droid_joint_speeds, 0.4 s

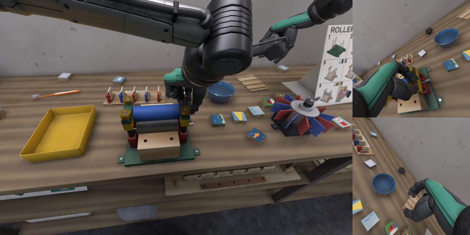R joints 124 63 -103 71 109 -66 -18, 618 -394 192, 1 1 -100, 91 42 1, 38, tips 15 21 124, 24 73 126, 6 73 125, -10 40 66, -21 39 60. L joints 129 9 -99 107 81 -90 109, 432 -78 149, 0 1 -100, -98 -21 -1, 12, tips 22 -35 123, 23 -59 124, 6 -64 125, -9 -40 58, -21 -40 52. Torso joints 204. Base. Head -7 36. Camera 162 -11 393, 69 -10 -71, -12 -99 2

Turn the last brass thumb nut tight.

[0.00, -0.01, 0.00, 0.00, 0.00, 0.01, 0.01, 0.60, 0.000, 0.000, 0.000, 0.000, 0.000, 0.000, 0.000, 0.000, 0.000, 0.000, 0.000, 0.000, 0.000, 0.000, 0.000, -0.22, 0.61, 0.08, 0.30, -0.12, 0.94, -1.67, 1.00, 0.009, 0.010, 0.007, 0.001, -0.003, 0.002, 0.000, -0.003, 0.005, -0.002, -0.002, -0.002, -0.001, -0.003, -0.002, 0.002, 0.000, -0.001, -0.003, 0.00, 0.00]
